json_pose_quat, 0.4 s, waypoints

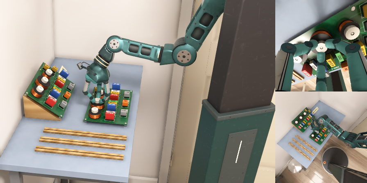R 257 395 50, -1 -1 -100, 9 -100 1, 18, tips 0 -17 151, 16 9 151, -15 9 151. Base. Camera -1089 795 949, 79 -33 -52, -35 -93 7
{"arm": {"position": [0.257, 0.395, 0.050], "rotation": [0.004, 0.999, 0.047, -0.006], "gripper": 0.018, "thumb": [0.000, -0.017, 0.151], "index": [0.016, 0.009, 0.151], "middle": [-0.015, 0.009, 0.151]}, "base": [0.000, 0.000, 0.000]}

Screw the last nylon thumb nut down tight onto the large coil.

{"arm": {"position": [0.258, 0.393, 0.050], "rotation": [-0.001, 0.998, -0.069, 0.001], "gripper": 0.004, "thumb": [0.000, 0.002, 0.141], "index": [-0.008, -0.005, 0.136], "middle": [0.006, -0.005, 0.138]}}
